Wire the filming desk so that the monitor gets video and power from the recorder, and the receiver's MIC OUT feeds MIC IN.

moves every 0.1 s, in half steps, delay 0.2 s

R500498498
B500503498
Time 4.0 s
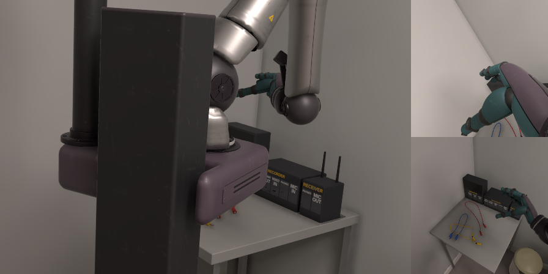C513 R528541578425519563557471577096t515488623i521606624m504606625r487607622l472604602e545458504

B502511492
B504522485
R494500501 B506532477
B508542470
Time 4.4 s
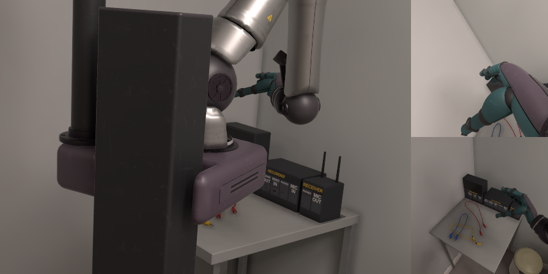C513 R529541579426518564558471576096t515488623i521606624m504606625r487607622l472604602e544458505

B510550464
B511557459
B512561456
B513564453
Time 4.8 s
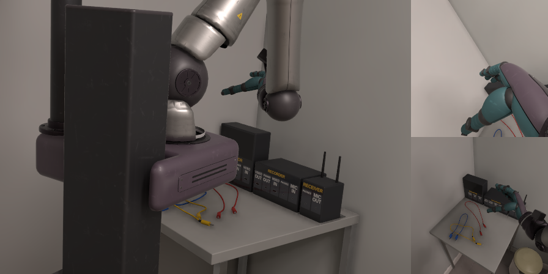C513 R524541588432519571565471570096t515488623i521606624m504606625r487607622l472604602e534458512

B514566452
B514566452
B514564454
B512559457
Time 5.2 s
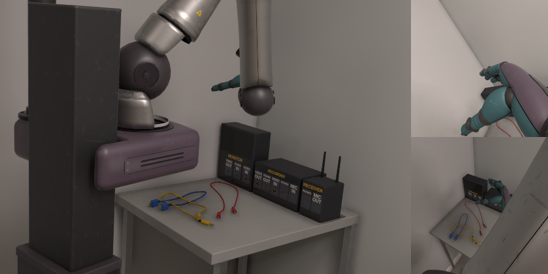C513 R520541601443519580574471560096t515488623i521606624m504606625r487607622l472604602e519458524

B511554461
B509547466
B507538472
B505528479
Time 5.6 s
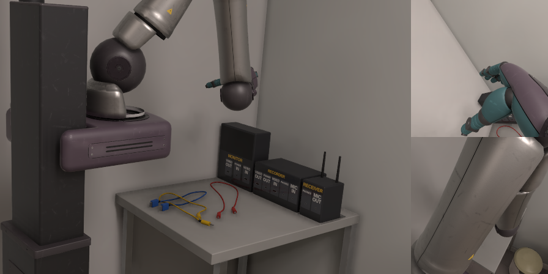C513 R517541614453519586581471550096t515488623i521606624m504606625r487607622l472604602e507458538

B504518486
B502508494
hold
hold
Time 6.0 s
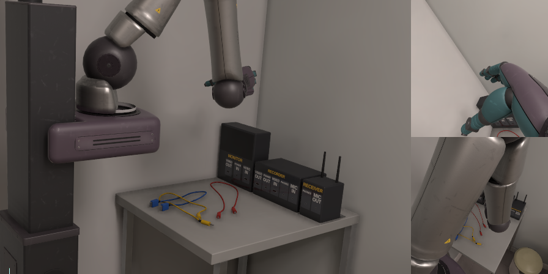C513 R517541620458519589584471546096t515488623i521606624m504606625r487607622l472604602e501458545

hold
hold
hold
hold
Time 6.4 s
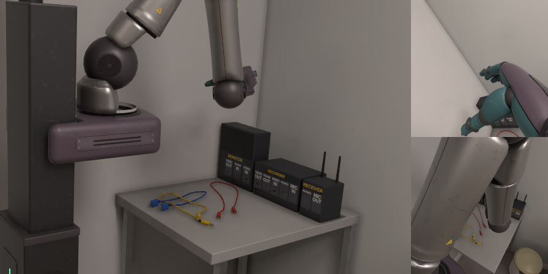C513 R517541619458519589584471546096t515488623i521606624m504606625r487607622l472604602e501458545

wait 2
Ri499500500m500495500r500499500
Ri497500500m500471496r500482501l500495503
Ri495500500m501447477r501452490l503467506
Rm502449460r502439461l507440489
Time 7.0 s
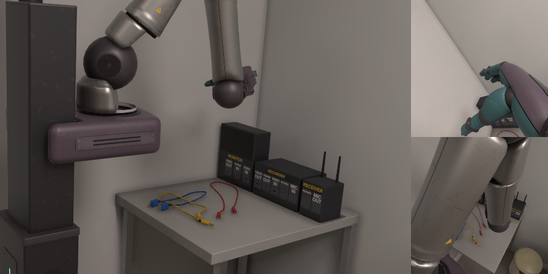C513 R517541620458519589584471546096t515488623i521606624m504605625r487606622l472604602e501458545

Ri497500500m502471457r502459450l507445459
Rm501491473r501485463l502473455
Rm500499490r501498482l501496474
Rm500499497l500501491
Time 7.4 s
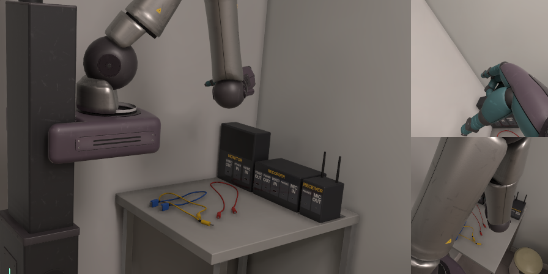C513 R517541620458519589584471546072t515488623i516605624m506544581r489541578l479538578e501458545

Rr500500496l500500496
R496510501498498499500r500500498l500501497
R492538508489496497500
R486584518474492494500
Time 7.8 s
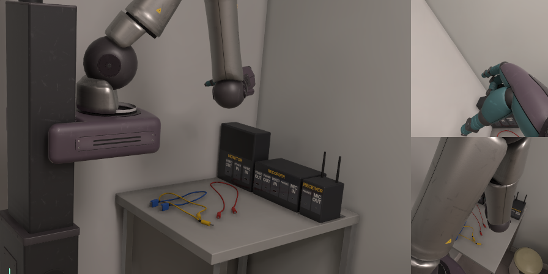C513 R517541620458519589584471546071t515488623i515605624m506543575r490540567l478539561e501458545

R473634525459486492500
R457678525447478486500e558564574
R440710517438470482500e558580593
R428720499433462480500e550588603
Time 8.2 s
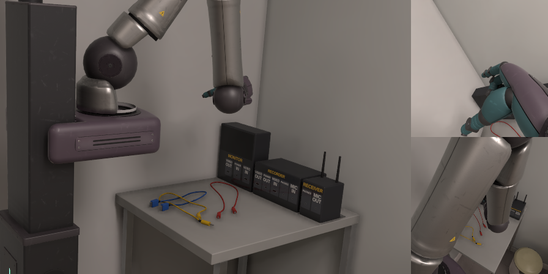C513 R515556623454533583581476554071t515488623i515605624m506543575r490540566l478539560e508465552

R423712482435458479500
R426682469443460479500
R442638467457466484500
R463584474472478488500
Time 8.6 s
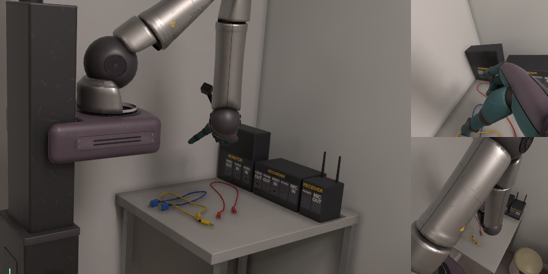C513 R505589623446560559567489573071t515488623i515605624m506543575r490540566l478539560e515476564

R482540484486488493500
hold
hold
hold
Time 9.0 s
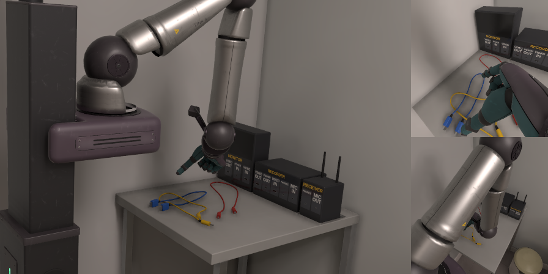C513 R497607618444574538555499584071t515488623i515605624m506543575r490540566l478539560e517484573

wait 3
R498496499
R497496497
hold
hold
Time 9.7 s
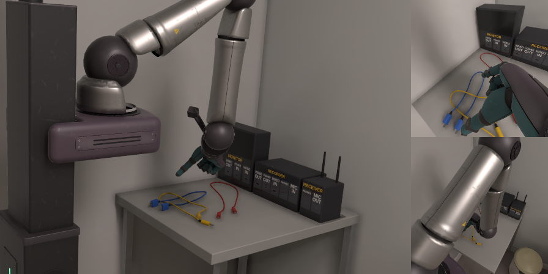C513 R497607617444574536554500584071t515488623i515605624m506543575r490540566l478539560e517484573

hold
R498502500500496500500t500509501i500486501
R496508501500490500500t500512501i500484500
R495512503500484502500t500513500i500486495
R493514504500480502500t500510496i501486482
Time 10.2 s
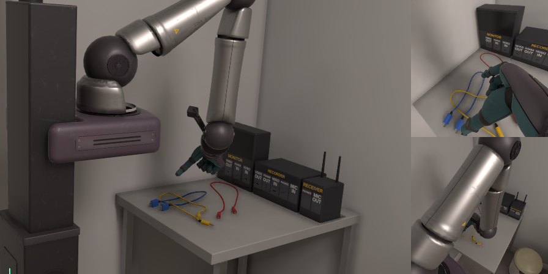C513 R497607617444574536554500584066t515490624i515601625m506543575r490540566l478539560e517484573

R491516504500476502500t500511490i501489484
R489520505500474502500t500512484i501491490
R489522507500470502500t501511486i501490498
R489524507500468502500t501512492i501488500
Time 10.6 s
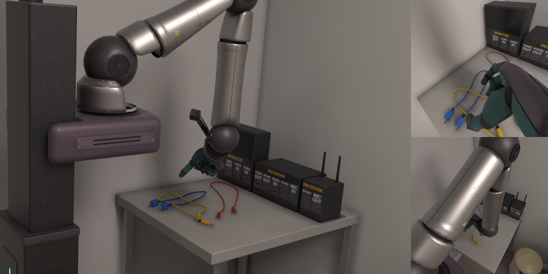C513 R496610618440574530545500589038t515507620i516578610m506543575r490540566l478539560e518486575

R488524509500466502500t501510497i501495500
R487524507500466502500t501511500i500495500
R487526507500466500500t500502499i501495498m500500499r500500499l501500499
R487526507500466500500t500498500i500498500m500501500r500501500l501500500
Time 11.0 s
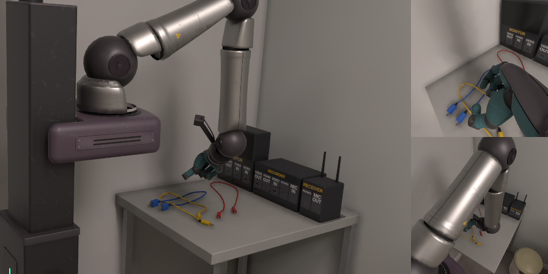C513 R493614619434573518526500596016t517524606i517567608m506543575r490540566l478539560e518492580

R488526509500466500500t501500500
R488524509500466498500t501503500
R488524509501466498500t500504500
R487524507501466498500t500506498i501493497m500500499r500500499l500500499
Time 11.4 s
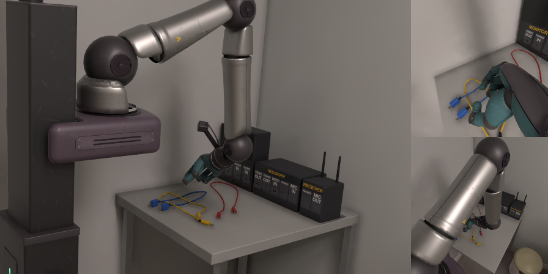C513 R492618620432573506510500600014t517525606i518564608m506544574r490540566l479539559e517496584

R487526507501466496500t501513495i503486494m500500497r500500497l500500497
R487524507501466496500t500501500i500498500m500499500r500499500l500499500
R485524508501466496500t500496502i499506503m500500501r500500501
R485524508500466494500m500500502l500500502
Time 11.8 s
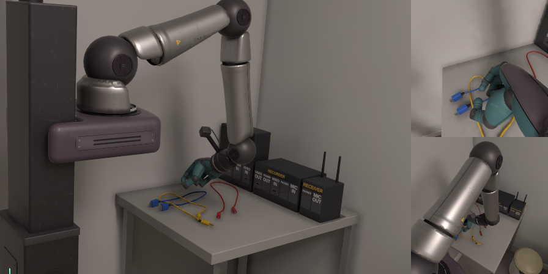C513 R490622621433574493490500600002t518534604i519558605m506544573r490541565l479540558e515501590

R487524507500468494500i499504501
R488524509502468493500
R487522507503470495500
R489520507503472495500
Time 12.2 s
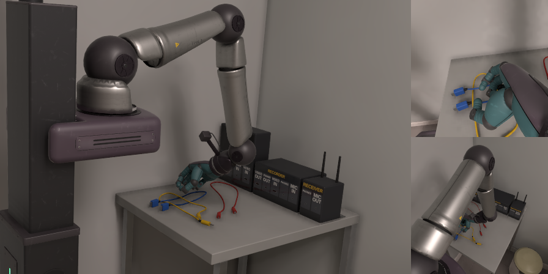C513 R488627622437576481471500596008t518530606i518563608m506543574r490540566l479539560e512505596

R491516504501476496500
R493512504501480496500
R492510502501484498500
R494508501501488498500
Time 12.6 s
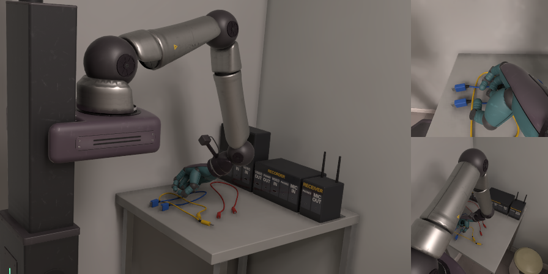C513 R486630623444578471455500589009t518530606i518564608m506543574r490540566l479539560e508509602

hold
hold
hold
hold
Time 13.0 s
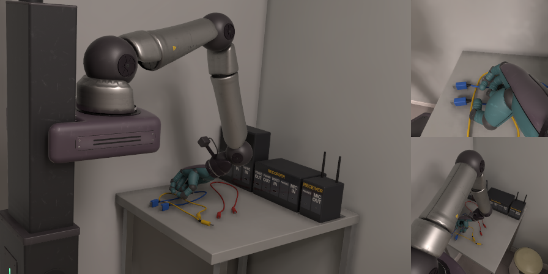C513 R486632624447579468449500586009t518530606i518564608m506543574r490540566l479539560e507510603

R492500494499500496500
R483502488497500488500
R471502482496500483500
R463502476494500477500
R461504475492500475500
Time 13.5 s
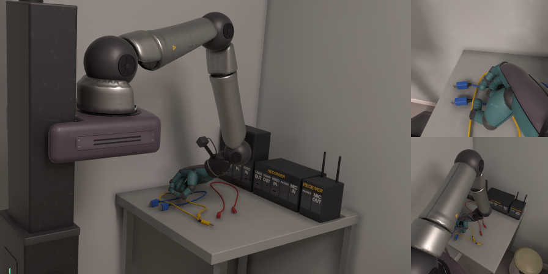C513 R484632623450580467449503586009t518530606i518564608m506543574r490540566l479539560e505508604

R463506476492500477500
R473512482494500483500
R483514488e495498503
R492516492499500494500
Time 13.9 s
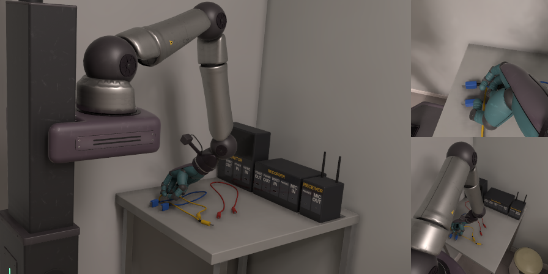C513 R479634619460585464450513586009t518530606i518564608m506543574r490540566l479539560e499502606

R497516495
R502512493
R506508492
R510504489495500497500
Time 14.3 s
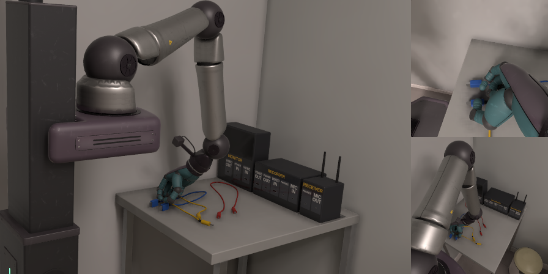C513 R477636618463585463451516586009t518530606i518564608m506543574r490540566l479539560e500503606

R512506489490500494500
R510508491488500493500t498498502
R508512492487500491500t497498502
R506514492490500492500t496497503
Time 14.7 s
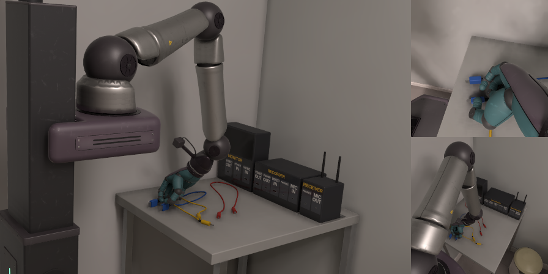C513 R478637617464585461451518585007t519531605i518564608m506543574r490540566l479539560e499503607

R506516492
R508516490t495498504
R509516487500498502500
R509512487507498504500
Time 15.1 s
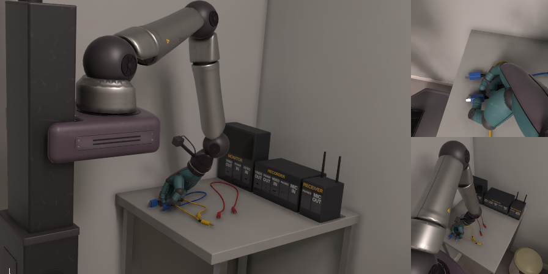C513 R480637616468584456452526584009t520530605i518564608m506543574r490540566l479539560e496503609

R513504486515500509500t501501499
R511506487519500512500
R510506489524500515500t502501498
R506506492526500514500t501501499
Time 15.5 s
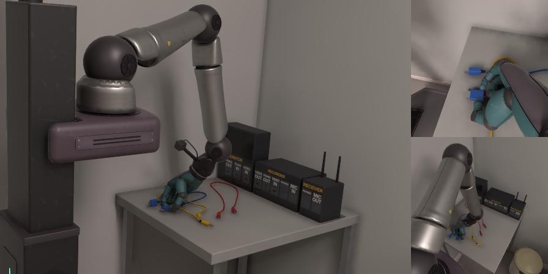C513 R482640615466585460451520585010t516529608i518564608m506543574r490540566l479539560e501506606

R504506493524502513500
R502504493519502510500
hold
hold
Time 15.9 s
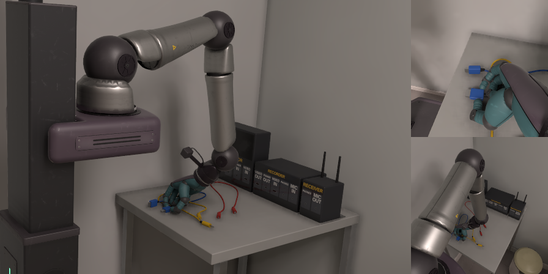C513 R482641615460586470450507586009t517530606i518564607m506543574r490540566l479539560e508509602

R501502498t501505500i500501501
Rt500505500
Rt500500499i500499500
Rt500508496i501491496m500500498r500500499l500500498
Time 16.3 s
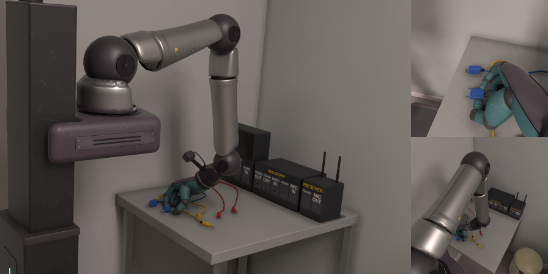C513 R482641614457587474450501587008t517530606i518564607m506543574r490540566l479539560e510511600

Rt502516491i503483491m500500497r500500497
Rt503523487i505478487m500500497l501500497
Rm500500497r500500497
Rm500500497r500500497l501501497
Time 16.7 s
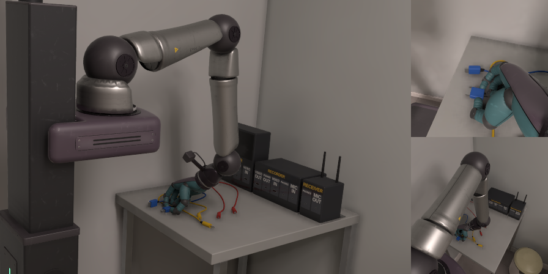C513 R482641615457587474450501587006t518532606i518563607m506544573r490540565l478539558e510511600

Rt502523486m500500497r500500497
Ri505478487m500500497r500500497l500500498
Rm500500497r500500497l500500498
R503496497498500500500
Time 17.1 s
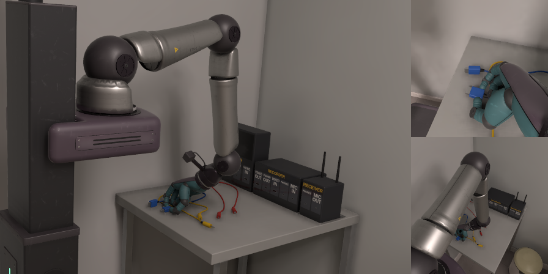C513 R482641615457587474450501587006t519532607i518563607m506544568r490540560l479540555e510511600

R508490500t502524485i505478486m500500497r500501498l500501498
R520480505497500503500
R528470512497500505500t502523486i505479487m500501498r499501498l500501498
R529458516498500507500t501518489i504482490m500501498
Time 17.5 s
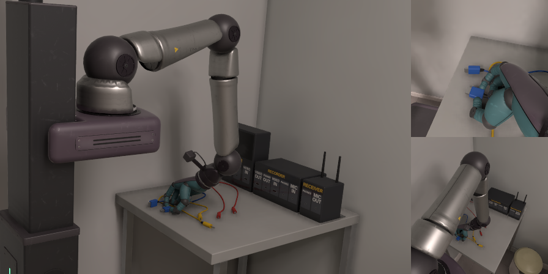C513 R483640615457586474450502587006t519532607i518563608m506544565r490541558l479541552e510510600

R526452512496500507500t500514492i503486493m500501498r500501498l500501498e495472495
R516462508t499512494i502489495m500501498
Rt500512494i502489494m500501499r500502499l500501500
Ri502488494
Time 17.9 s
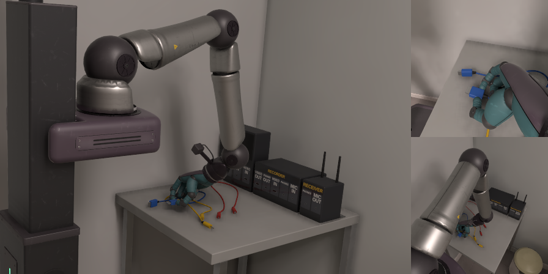C513 R487634617454584472450502587006t519532607i518563608m506545562r490542555l478542550e509506599

hold
hold
hold
Rm500499501r500500501
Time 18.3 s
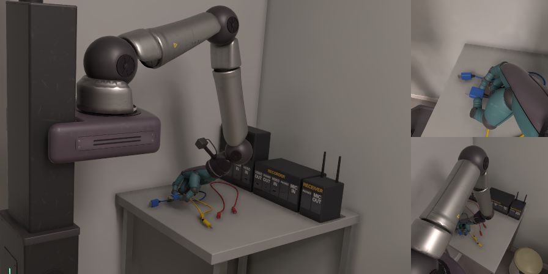C513 R488632618453584471450502587007t518532607i518563608m506546561r490543555l478543550e509506599

hold
R502498500500504500500
R506496500500512502500
R512494505500522502500
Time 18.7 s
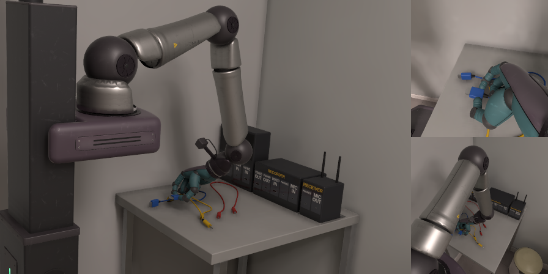C513 R488632618453584471450502587006t518532607i518563608m506545562r490543556l478543551e509506599

R516494508499530504500
R521492509499538504500
R524490513499544504500
R528490512499548504500
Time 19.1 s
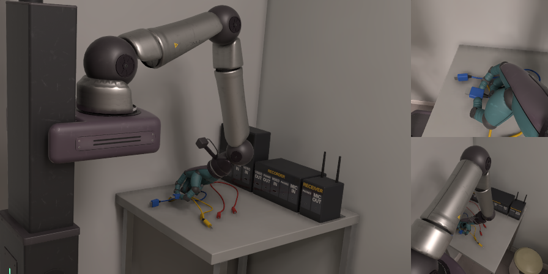C513 R489632619450583476459502591006t518532607i518563608m506545562r490543556l478543551e511505597

R528490514500550506500
R528490514501550506500
R526490514501550506500
R526490512501550506500
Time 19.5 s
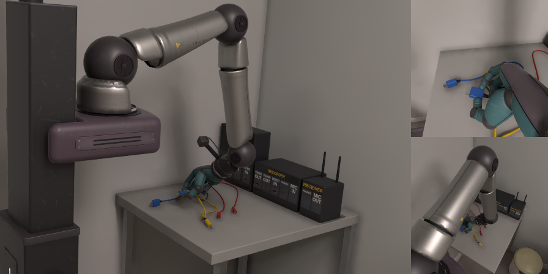C513 R494630622442581491487502599006t518532607i518563608m506545562r490543556l478543551e516504591

R526490512501550506500
R526490514501550506500
R526490514503550505500
R524490515503548505500
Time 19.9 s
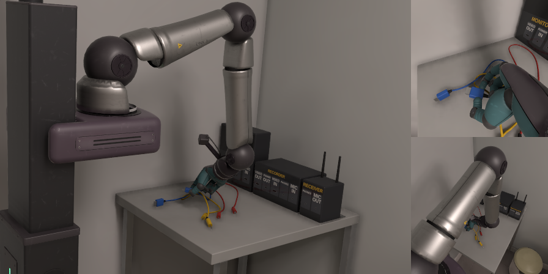C513 R498629625439579507512501599006t518532607i518563608m506545562r490543556l478543551e519503586

R526492512503550503500
R524492513503550503500
R526494512503550503500
R524494515502550501500
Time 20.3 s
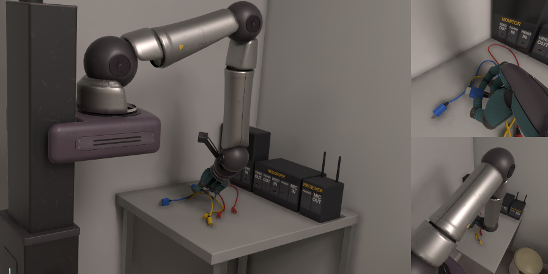C513 R503627629442577527542500591006t518532607i518563608m506545562r490543556l478543551e523502579

R524494515502550501500
R524494515502550501500
R524496513500550500500
R524496515500550500500t502511494
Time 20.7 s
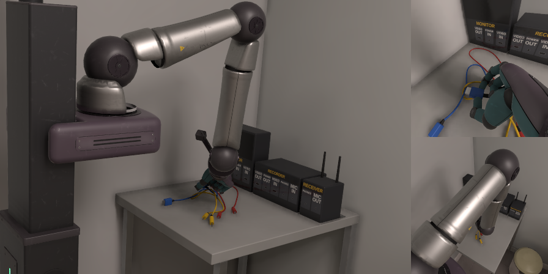C513 R507626632450576541563500577006t518532607i518563608m506545562r490543556l478543551e524503578

R524498515500550500500
R524498515502550500500
R522498515500550498500
R524498515500550498500
